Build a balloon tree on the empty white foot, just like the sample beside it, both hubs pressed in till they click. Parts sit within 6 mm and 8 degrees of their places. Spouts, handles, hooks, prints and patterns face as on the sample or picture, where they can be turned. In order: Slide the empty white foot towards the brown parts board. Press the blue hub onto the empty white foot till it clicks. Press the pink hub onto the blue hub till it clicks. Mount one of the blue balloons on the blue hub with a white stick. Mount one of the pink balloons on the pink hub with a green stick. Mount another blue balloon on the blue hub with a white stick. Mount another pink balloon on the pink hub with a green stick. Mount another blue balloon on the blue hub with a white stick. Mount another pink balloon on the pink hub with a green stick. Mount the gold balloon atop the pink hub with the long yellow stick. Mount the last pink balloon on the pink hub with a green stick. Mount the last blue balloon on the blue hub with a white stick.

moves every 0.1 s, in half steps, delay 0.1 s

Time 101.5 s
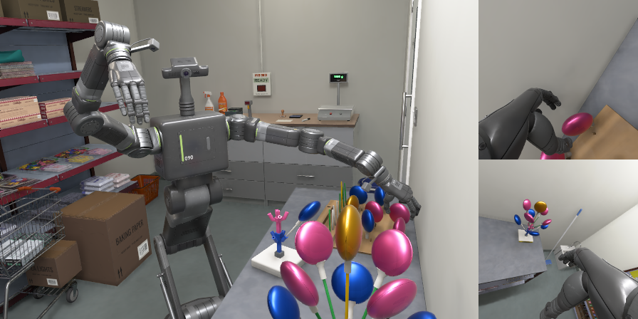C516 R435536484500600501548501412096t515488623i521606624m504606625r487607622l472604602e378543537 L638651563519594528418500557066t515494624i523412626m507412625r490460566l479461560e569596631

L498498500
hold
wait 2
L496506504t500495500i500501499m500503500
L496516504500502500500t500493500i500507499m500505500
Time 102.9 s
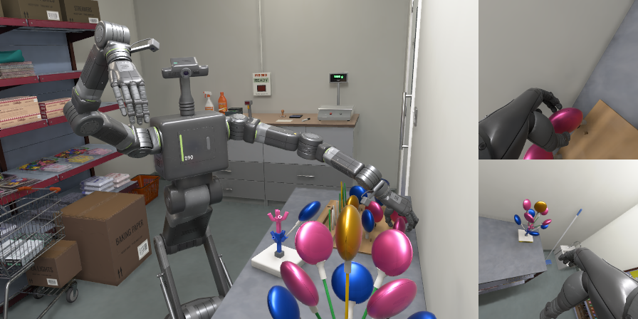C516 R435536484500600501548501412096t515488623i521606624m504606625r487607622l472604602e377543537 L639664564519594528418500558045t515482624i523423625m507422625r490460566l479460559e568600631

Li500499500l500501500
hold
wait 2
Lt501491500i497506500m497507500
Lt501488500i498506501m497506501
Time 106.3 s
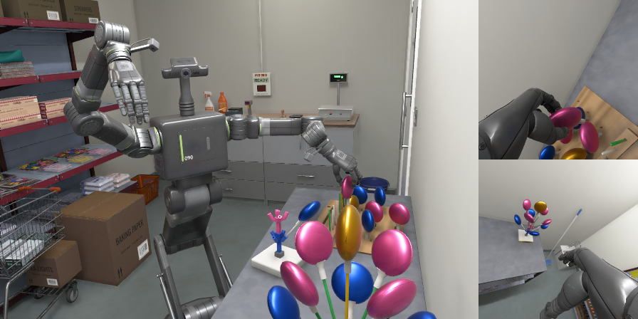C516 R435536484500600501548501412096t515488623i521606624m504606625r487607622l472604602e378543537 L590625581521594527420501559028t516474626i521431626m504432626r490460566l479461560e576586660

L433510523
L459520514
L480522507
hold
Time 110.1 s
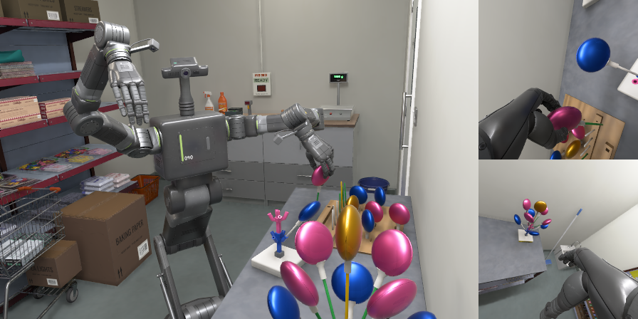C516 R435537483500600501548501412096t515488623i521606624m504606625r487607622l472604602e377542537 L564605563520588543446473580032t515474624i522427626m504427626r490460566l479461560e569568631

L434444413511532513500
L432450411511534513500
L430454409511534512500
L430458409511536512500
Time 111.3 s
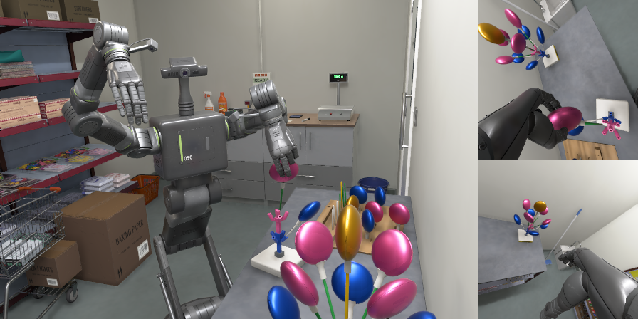C516 R434537483500600501548501412096t515488623i521606624m504606625r487607622l472604602e377542537 L527587517526585546490455589032t515475624i522428626m505427626r490460566l479461560e529557590

hold
hold
hold
hold
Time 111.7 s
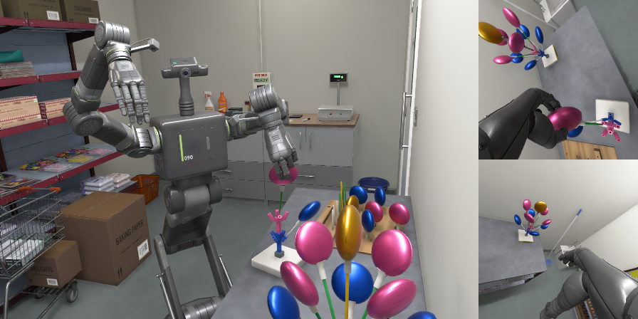C516 R435536484500600501548500412096t515488623i521606624m504606625r487607622l472604602e377542537 L528589518526585545490456589032t515475624i522428626m505427626r490460566l479461560e530558590

hold
hold
hold
L504504504e498496500
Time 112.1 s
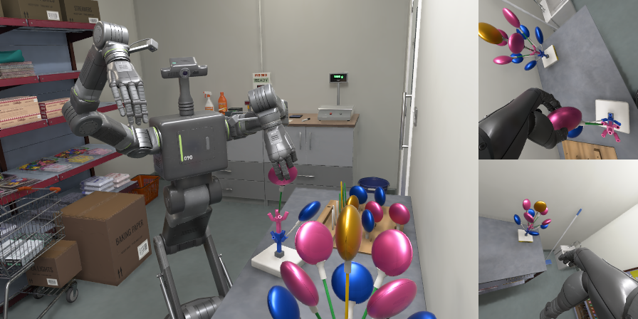C516 R434537483500600501548501412096t515488623i521606624m504606625r487607622l472604602e377542537 L528589518526585545490456589032t515475624i522428626m505427626r490460566l479461560e530558590

L504510504
L504512504
L502510504
hold
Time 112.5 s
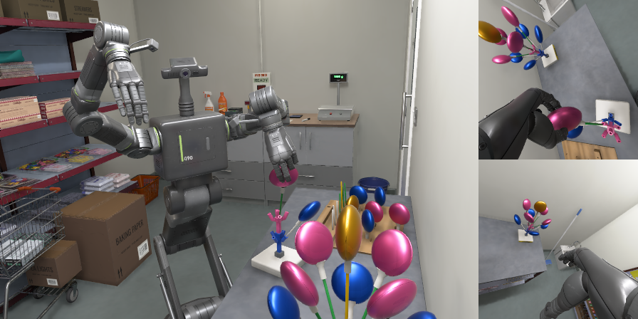C516 R434537483500600501548501412096t515488623i521606624m504606625r487607622l472604602e378542537 L528591518526585545490456589032t515475624i522428626m505427626r490460566l479461560e531558591

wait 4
L502498504
L502500504
hold
hold
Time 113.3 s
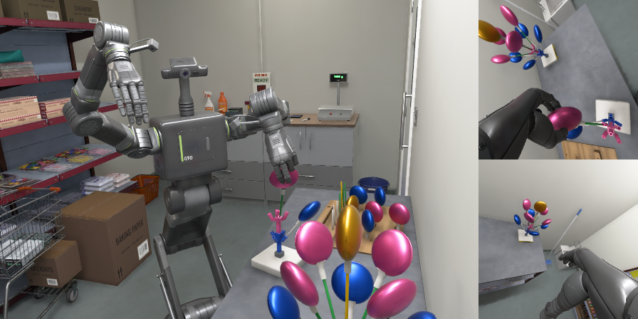C516 R434537483500600501548501412096t515488623i521606624m504606625r487607622l472604602e378542537 L528592518526585545490456589032t515475624i522428626m505427626r490460566l479461560e532559591

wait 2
L500498504
L498500504
L498500506
L500502506
L502504506
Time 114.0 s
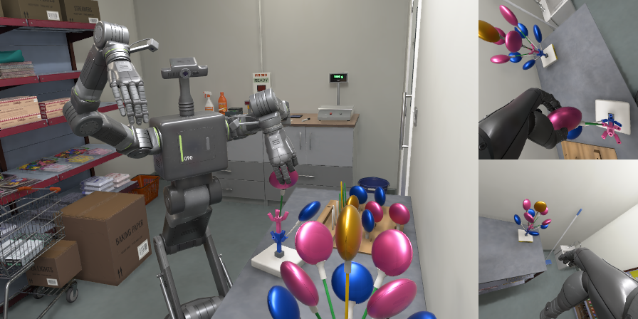C516 R434537483500600501548501412096t515488623i521606624m504606625r487607622l472604602e378542537 L528592518526585545490456589032t515475624i522428626m505427626r490460566l479461560e532559591

L500506508
L499506512498500500500
L499504514496500500500
L499504516496500498500
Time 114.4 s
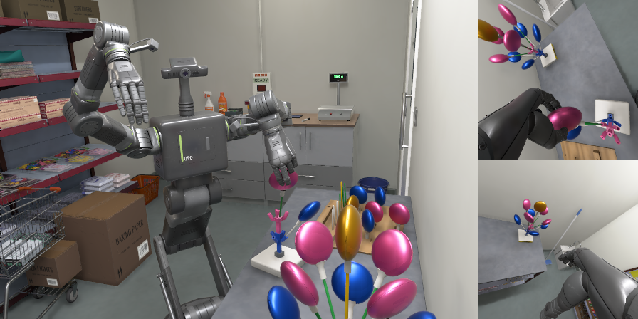C516 R434537483500600501548501412096t515488623i521606624m504606625r487607622l472604602e378542537 L528593519526586545490456589032t515475624i522428626m505427626r490460566l479461560e535560592

L499506514496500498500
L499510512
L500512510
L500514510
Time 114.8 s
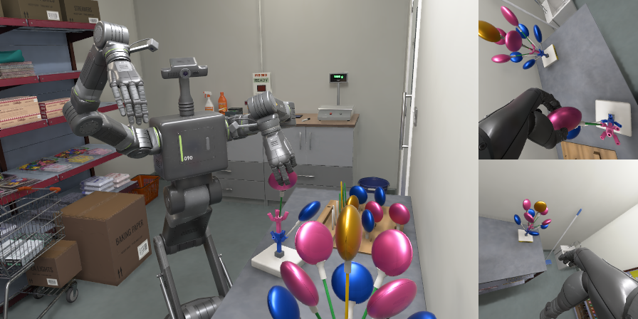C516 R434537484500600501548500412096t515488623i521606624m504606625r487607622l472604602e377542537 L527594520527586542490459590032t515475624i522428626m505427626r490460566l479461560e537560594

L503514512
L503514512
L501514512
L500512510
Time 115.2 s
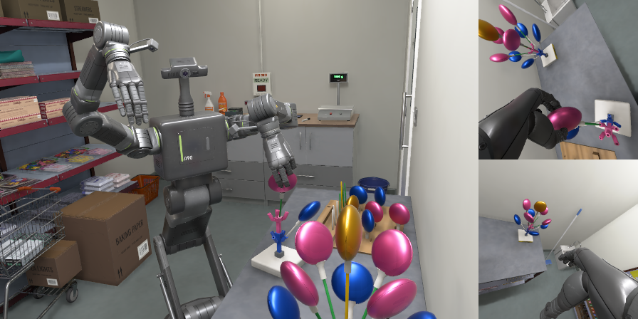C516 R434537483500600501548501412096t515488623i521606624m504606625r487607622l472604602e378542537 L527596522527586542490459591032t514475624i522428626m505427626r490460566l479461560e539562595

L500498504500500500500
L502498502
hold
hold
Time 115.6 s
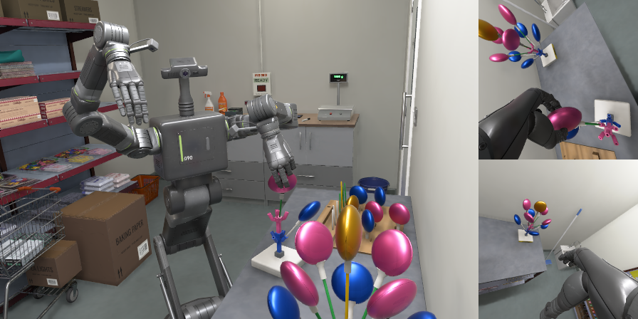C516 R434537483500600501548501412096t515488623i521606624m504606625r487607622l472604602e378542537 L527596522527586542490459591032t514475624i522428626m505428626r490460566l479461560e539562595

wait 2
Lt502484496
Lt501492498i500504499m500504499
Lt500501500i500499500m500499500
hold
Lt500501500i500498500m500498500
Lt500502500i500498500m500498500
Lt500503500i500497500m500497500
L502496502500500502500t500509500i500493499m501493499
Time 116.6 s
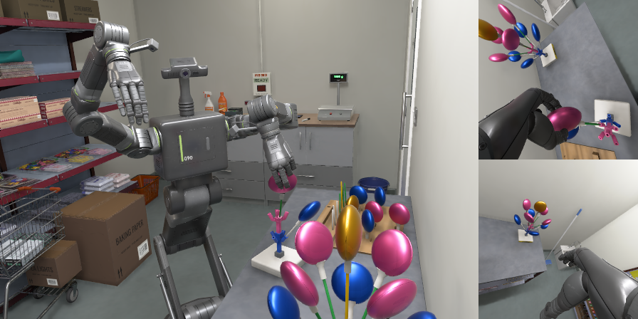C516 R434537483500600501548501412096t515488623i521606624m504606625r487607622l472604602e378542537 L527597522527586543490459590038t514478624i522425626m505425626r490460566l479461560e539562595

Lt500514500i501488499m501488499
Lt501513500
L500498504m501495500
hold
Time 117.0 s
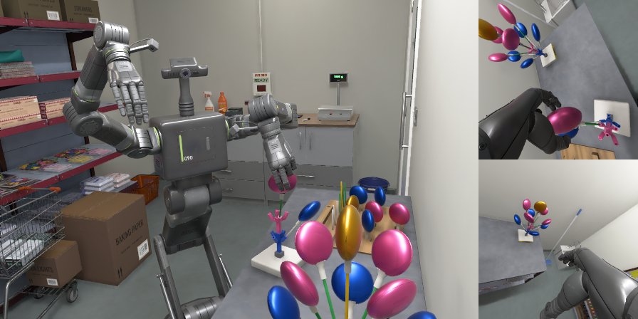C516 R434537483500600501548501412096t515488623i521606624m504606625r487607622l472604602e378542537 L528597521526586543490458590061t515490624i523414625m505414625r490460566l479461560e539562594

Li501500500
hold
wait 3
L500490500
L498478494
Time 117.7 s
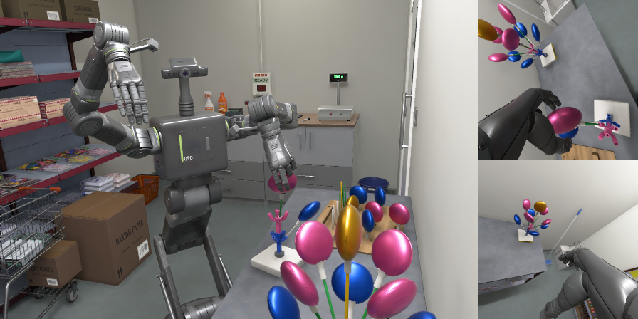C516 R434537483500600501548501412096t515488623i521606624m504606625r487607622l472604602e377542537 L528597521527586543490458590066t515494624i524413625m506413625r490460566l479461560e539562594

L497464486500498500500
L501456484500494500500
L518466491502484502500
L538484506502470504500
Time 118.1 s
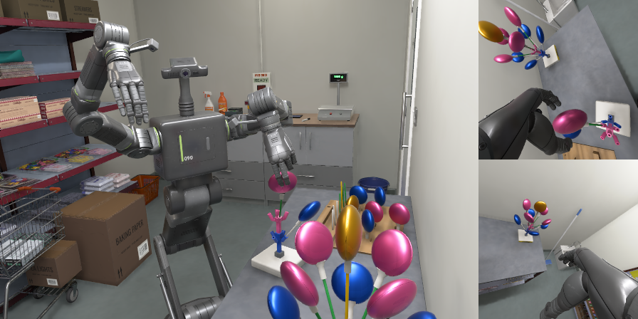C516 R434537483500600501548501412096t515488623i521606624m504606625r487607622l472604602e377542537 L528589518524586544486458590066t515494624i524413625m506413625r490460566l479461560e532558591

L567504525504456506500
L590514542504448506500
L603518557504446506500
L603518565504450504500e562510539
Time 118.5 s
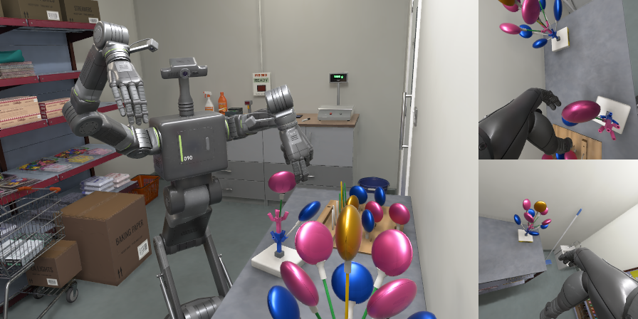C516 R435537483500600501548501412096t515488623i521606624m504606625r487607622l472604602e378542537 L542592525505585552461454580066t515494624i524413625m506413625r490460566l479461560e538560595

L601516569504454502500e562508545
L600518571504458500500e563512551
L596518573504460498500e559512553
L596520577504462498500
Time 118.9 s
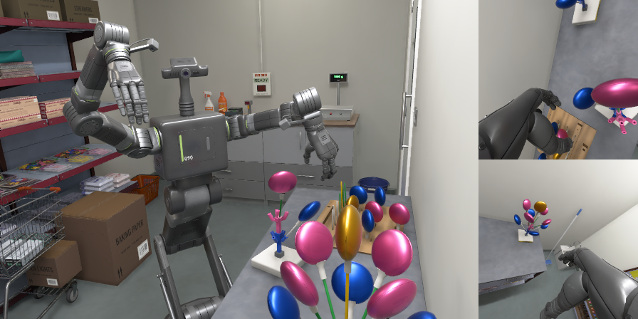C516 R434536484500600501548500412096t515488623i521606624m504606625r487607622l472604602e377542537 L561595538489584553439452564066t515494624i524413625m506413625r490460566l479461560e551562605

L594520580504464498500
L590520582504466498500
L588524584504466496500
L586526586504466496500e541502566
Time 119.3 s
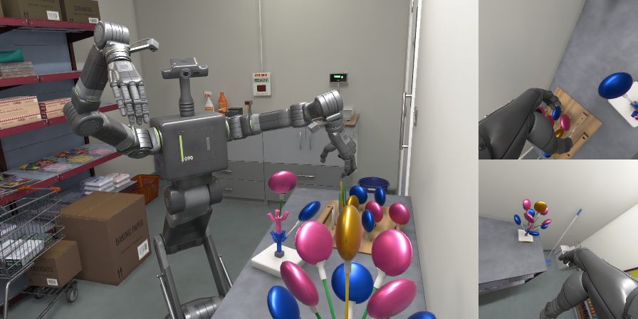C516 R435536484500600501548501412096t515488623i521606624m504606625r487607622l472604602e378543537 L578600554478583551425452546066t515494624i524413625m506413625r490460566l479461560e561565617

L580526588504466494500
L578526590504466494500
L576532590504466494500
L574534591504468494500
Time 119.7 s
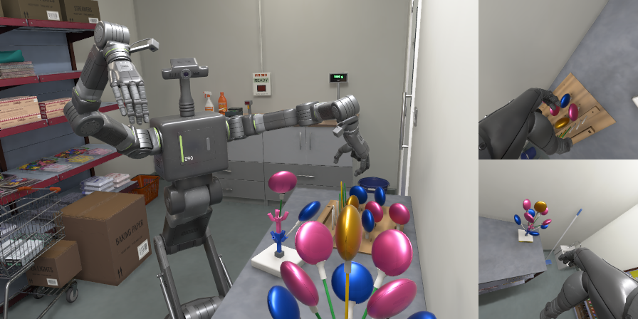C516 R435536484500600501548501412096t515488623i521606624m504606625r487607622l472604602e378543537 L594606570470583547415454526066t515494624i524413625m506413625r490460566l479461560e569567630

L573538593504468492500
L567538593504468490500e523514563
L565540593504466490500
L559542595506466490500
